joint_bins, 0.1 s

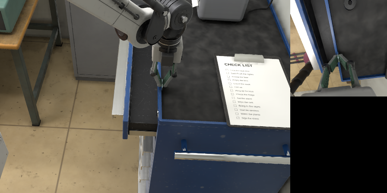R joints -36 36 134 0 90 -54, 563 388 990, 0 0 -100, 100 0 0, 2. Torso joints 390. Camera 477 -329 1708, 4 67 -74, 100 1 6

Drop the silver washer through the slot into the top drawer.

127 125 126 128 128 129 0 128
